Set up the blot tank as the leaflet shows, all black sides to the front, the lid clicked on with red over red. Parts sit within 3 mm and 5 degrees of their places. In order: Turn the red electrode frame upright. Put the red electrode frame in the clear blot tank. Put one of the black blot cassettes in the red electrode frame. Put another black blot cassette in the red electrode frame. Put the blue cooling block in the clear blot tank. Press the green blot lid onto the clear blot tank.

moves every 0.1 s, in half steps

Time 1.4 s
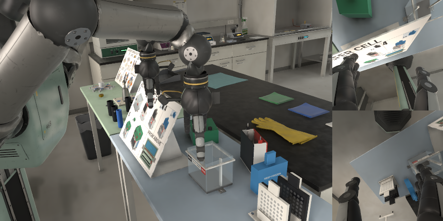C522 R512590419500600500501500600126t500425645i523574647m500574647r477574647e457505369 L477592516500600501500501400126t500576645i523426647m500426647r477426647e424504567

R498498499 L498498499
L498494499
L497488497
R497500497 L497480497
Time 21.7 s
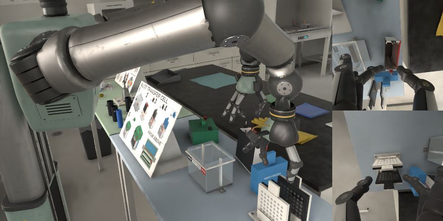C522 R564613414500600500459500591069t500455645i523603629m500542646r477603629e519508363 L564603493501600500598499521023t500528644i523413641m500487642r477422645e502511529

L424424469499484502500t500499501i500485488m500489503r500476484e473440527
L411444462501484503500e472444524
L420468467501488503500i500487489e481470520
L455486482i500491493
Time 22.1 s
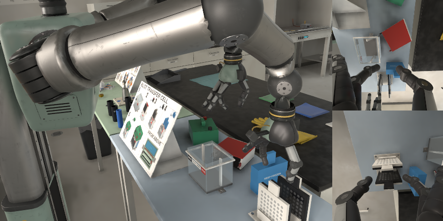C522 R564612414500600500459500591069t500455645i523603629m500542646r477603629e519508364 L548593487501600500595499530037t500528645i523402633m500474646r477399630e496499536

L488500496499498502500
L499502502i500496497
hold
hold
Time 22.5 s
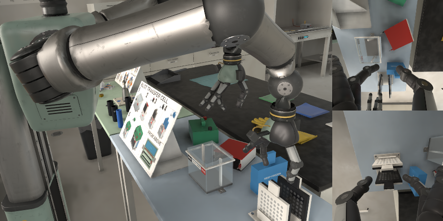C522 R564613414500600500459500591069t500455645i523603629m500542646r477603629e519508364 L548594487500600500595500531038t500529645i523397629m500473646r477398629e496500536

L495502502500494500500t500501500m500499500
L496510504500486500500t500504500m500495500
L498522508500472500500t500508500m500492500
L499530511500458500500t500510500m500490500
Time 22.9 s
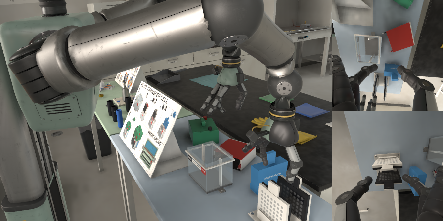C522 R564613414500600500459500591069t500455645i523603629m500542646r477603629e519508364 L548597488500600500589500545048t500533645i523399630m500468646r477398629e496502537

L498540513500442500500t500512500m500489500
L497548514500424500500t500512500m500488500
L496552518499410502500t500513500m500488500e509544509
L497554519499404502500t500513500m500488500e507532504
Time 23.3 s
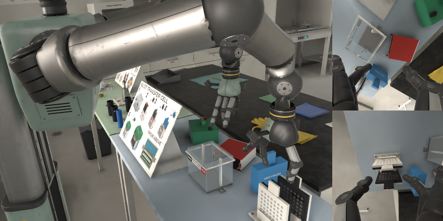C522 R564613414500600500459500591069t500455645i523603629m500542646r477603629e519508364 L548606491500600500556500583071t500545645i523399630m500456647r477398629e498510540

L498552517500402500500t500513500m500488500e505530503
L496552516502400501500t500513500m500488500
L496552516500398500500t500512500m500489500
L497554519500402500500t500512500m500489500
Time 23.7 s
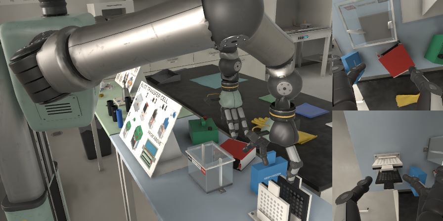C522 R564613414500600500459500591069t500455645i523603629m500542646r477603629e519508364 L548618494500600500484500599100t500559645i523399630m500441647r477398629e498519542

L497556519499410502500t500510500m500489500
L496556516499422502500t500512500m500489500
L496548513500440500500t500507501m500492500e503536504
L496540512501456498500
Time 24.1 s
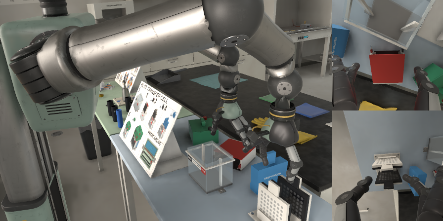C522 R564613414500600500459500591069t500455645i523603629m500542646r477603629e519508364 L548631498500600500429500570126t500573646i523399630m500426647r477398629e498530544

L498528508501474498500t500503499
L496518503500488500500t500503499
L497508501500496500500
hold
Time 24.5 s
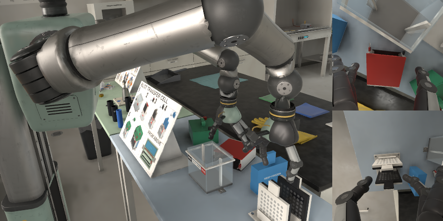C522 R564613414500600500459500591069t500455645i523603629m500542646r477603629e519508364 L548635499500600500423500564126t500576645i523399630m500426647r477398629e498533544

hold
hold
L498506499
L499518497
L498530495500502500500
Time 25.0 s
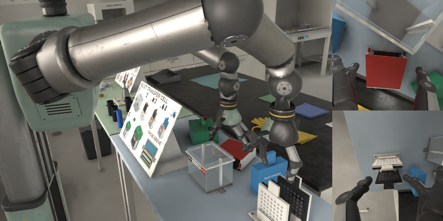C522 R564613414500600500459500591069t500455645i523603629m500542646r477603629e519508364 L548638498500600500423500564126t500576645i523399630m500426647r477398629e498534544

L498538495498504499500
L497542496
L498540499
L498534499
